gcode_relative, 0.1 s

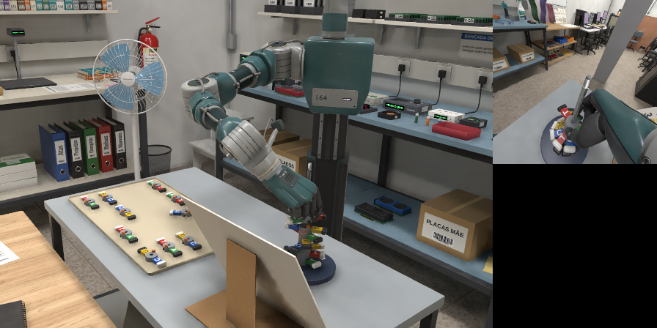R 576 3 989, -39 15 -91, 36 93 0, 12, tips 15 28 124, 15 67 126, 7 45 63, -10 43 56, -22 42 51. Base. Camera 1581 106 1457, -92 -22 -33, -24 97 2

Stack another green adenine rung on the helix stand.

G91 G1 X-0.5 Y-0.5 Z-2.4 A0.0 B0.0 C0.0 S0.0
